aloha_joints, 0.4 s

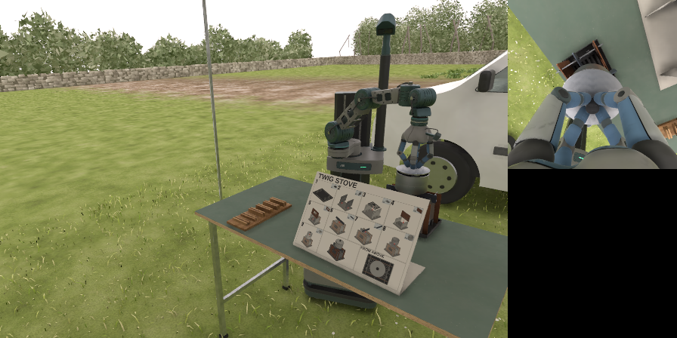R joints 12 -59 39 53 14 90 133, 557 301 1048, -1 -1 -100, -16 -99 1, 17, tips 0 -16 156, 17 0 157, 0 19 157, -19 0 157. Torso joints 586. Base. Camera 1945 173 1479, -88 -35 -32, -36 93 -5
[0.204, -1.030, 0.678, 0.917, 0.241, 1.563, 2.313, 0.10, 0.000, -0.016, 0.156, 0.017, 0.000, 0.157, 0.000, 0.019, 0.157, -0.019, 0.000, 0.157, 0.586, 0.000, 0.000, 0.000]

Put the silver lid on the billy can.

[0.300, -1.143, 0.754, 0.836, 0.256, 1.565, 2.308, 0.01, 0.000, 0.005, 0.143, -0.015, 0.000, 0.135, 0.000, -0.016, 0.133, 0.015, 0.000, 0.133, 0.587, 0.000, 0.000, 0.000]
